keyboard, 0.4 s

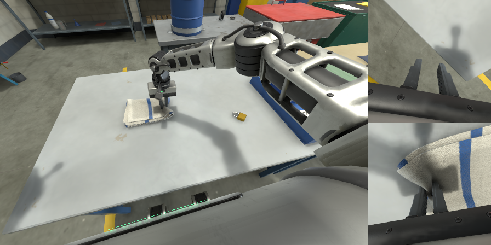R -97 427 410, -7 100 -1, -98 -7 -21, 12. L -516 304 118, -20 97 13, 64 24 -73, 31. Base. Head -14 54. Camera 453, 0 81 59, 100 0 0

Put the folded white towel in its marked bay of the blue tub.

R> a1 x6
